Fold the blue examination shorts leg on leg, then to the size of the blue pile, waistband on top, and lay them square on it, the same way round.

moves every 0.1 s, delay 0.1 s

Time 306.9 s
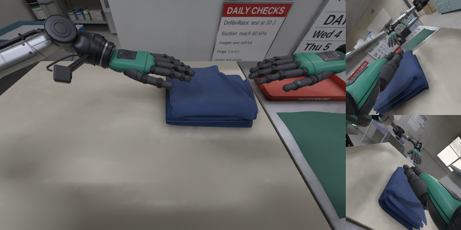C549 R572565324465594505406465498029t556604574i527643597m504653602r482644598l460623585e624540245 L487565325535594506406535501030t556396574i527356597m504346602r483355598l460377585e387542269 E500536

R515479496501500492500 L481478497500500508500
R515478495501500492500 L481478497500500508500
R514480495501500492500 L482480498501500508500
R509487497 L489487499
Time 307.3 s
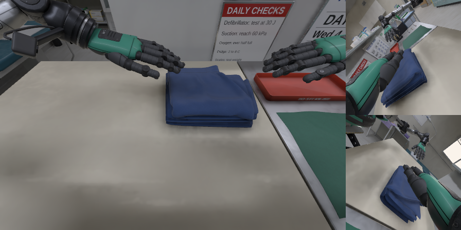C549 R578556322476597507403476498029t556604574i527643597m504653602r482644598l460623585e624538244 L479556324524597506403524501030t556396574i527356597m504346602r483355598l460377585e385537268 E500536

L496495500500500502500
hold
hold
R500497497500503499500 L498497496500497501500
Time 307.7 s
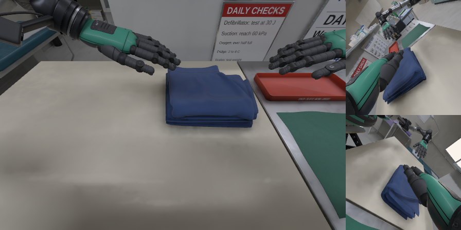C549 R580554321479597507402479498029t556604574i527643597m504653602r482644598l460623585e624537245 L477554324521598507402521501030t556396574i527356597m504346602r483355598l460377585e385535268 E500536

R500494493499505498500 L495493493500495501500
R500490490499507498500 L493490490499494502500e492491489
R500488488499508498500 L492489488499492502500
R501487487499509497500 L491487487499491502500
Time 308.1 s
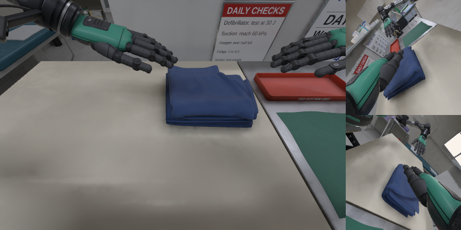C549 R580551319482598507402481506029t556604574i527643597m504653602r482644598l460623585e625536241 L475551321518598508402518494030t556396574i527356597m504346602r483355598l460377585e383533265 E500536

R501487486499509497500 L490486486498490502500
R500486486499510497500 L489486486498490503500
R500485486498510498500 L489486485498490503500
R501486487498510498500 L490486486498491503500
